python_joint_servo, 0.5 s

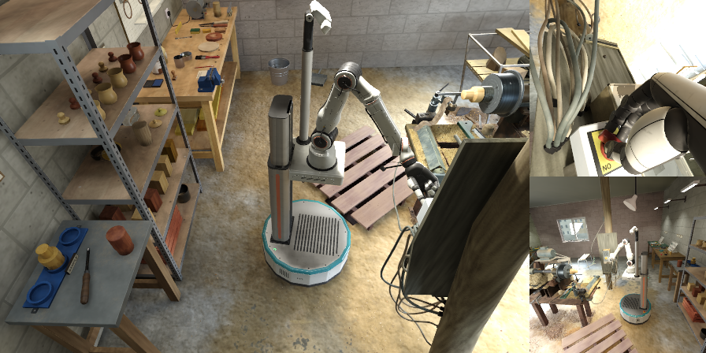R joints 16 6 135 74 -44 -156, 529 -338 247, 16 -99 0, 68 12 -72, 8, tips 21 52 176, 34 82 178, 8 80 177, -15 61 79, -31 59 72. Torso joints 574. Base. Camera 77 -1330 1387, -18 67 -72, 98 20 -5
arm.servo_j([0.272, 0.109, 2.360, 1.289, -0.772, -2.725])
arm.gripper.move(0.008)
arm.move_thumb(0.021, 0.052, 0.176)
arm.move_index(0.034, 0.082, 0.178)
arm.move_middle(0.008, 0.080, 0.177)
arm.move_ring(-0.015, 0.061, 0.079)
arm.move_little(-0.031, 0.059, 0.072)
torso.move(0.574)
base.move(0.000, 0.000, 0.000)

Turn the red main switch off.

arm.servo_j([0.270, 0.109, 2.359, 1.301, -0.774, -2.734])
arm.gripper.move(0.014)
arm.move_thumb(0.022, 0.048, 0.176)
arm.move_index(0.034, 0.086, 0.179)
arm.move_middle(0.008, 0.083, 0.178)
arm.move_little(-0.030, 0.059, 0.072)
